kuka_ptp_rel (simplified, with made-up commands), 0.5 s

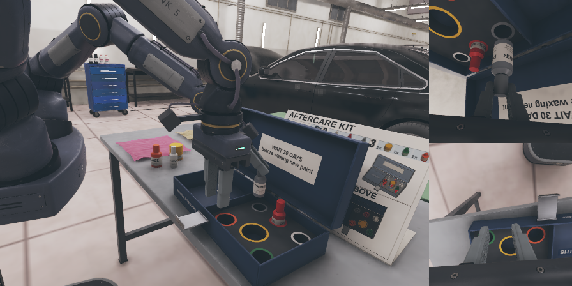R joints 39 24 18 101 -33 53 -12, 417 -405 171, 0 0 -100, -15 99 0, 32. L joints -53 80 -26 58 14 15 -1, 599 -283 144, 55 -41 -72, 60 80 0, 17. Torso joints 571. Base. Camera 247 -770 403, 38 87 -32, 92 -39 4

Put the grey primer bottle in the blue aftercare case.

L: PTP_REL {A1 0.64, A2 2.46, A3 0.39, A4 -1.23, A5 0.08, A6 -1.48, A7 0.38}
L: GRIP(0.0)
